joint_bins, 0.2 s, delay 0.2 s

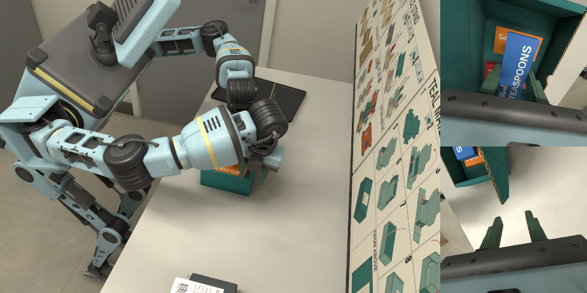R joints 140 23 -86 52 104 -108 -55, 637 -206 183, -9 11 -99, 100 -2 -9, 42. L joints 140 7 -97 75 106 -89 -24, 551 -8 92, 0 0 -100, -100 2 0, 44. Torso joints 296. Base. Camera 702 -868 893, -17 71 -68, 96 26 4

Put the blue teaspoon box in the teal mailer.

127 128 128 129 128 129 128 97 121 128 123 130 123 136 129 76 130 128 128 128
